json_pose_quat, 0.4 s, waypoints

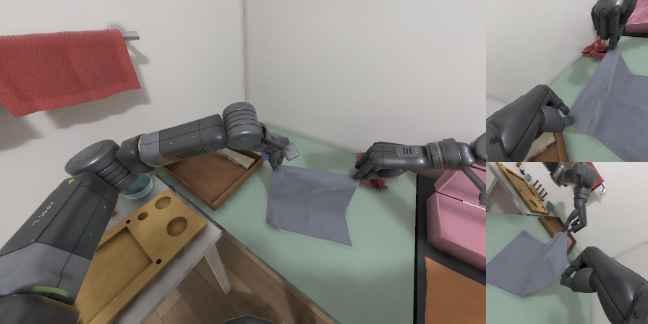R 535 -226 922, 26 26 -93, 15 94 30, 0, tips 14 42 125, 17 52 126, 7 45 63, -10 43 56, -22 42 51. L 545 0 923, 10 -7 -99, -84 53 -12, 0, tips 16 -39 125, 16 -52 126, 6 -45 63, -10 -43 56, -22 -42 51. Base. Head 12 32. Camera 171 17 1262, 73 17 -66, 20 -98 -4
{"right": {"position": [0.535, -0.226, 0.922], "rotation": [0.120, 0.093, 0.978, 0.144], "gripper": 0.000, "thumb": [0.014, 0.042, 0.125], "index": [0.017, 0.052, 0.126], "middle": [0.007, 0.045, 0.063], "ring": [-0.010, 0.043, 0.056], "little": [-0.022, 0.042, 0.051]}, "left": {"position": [0.545, 0.000, 0.923], "rotation": [0.029, -0.479, 0.876, -0.054], "gripper": 0.000, "thumb": [0.016, -0.039, 0.125], "index": [0.016, -0.052, 0.126], "middle": [0.006, -0.045, 0.063], "ring": [-0.010, -0.043, 0.056], "little": [-0.022, -0.042, 0.051]}, "base": [0.000, 0.000, 0.000], "head": [0.202, 0.550]}

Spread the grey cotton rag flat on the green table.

{"right": {"position": [0.590, -0.235, 0.861], "rotation": [0.124, 0.113, 0.977, 0.132], "thumb": [0.018, 0.067, 0.115], "index": [0.022, 0.027, 0.114], "middle": [0.007, 0.044, 0.063], "ring": [-0.011, 0.043, 0.056], "little": [-0.021, 0.042, 0.051]}, "left": {"position": [0.601, -0.010, 0.863], "rotation": [0.019, -0.479, 0.877, -0.037], "thumb": [0.018, -0.065, 0.114], "index": [0.022, -0.028, 0.115]}}
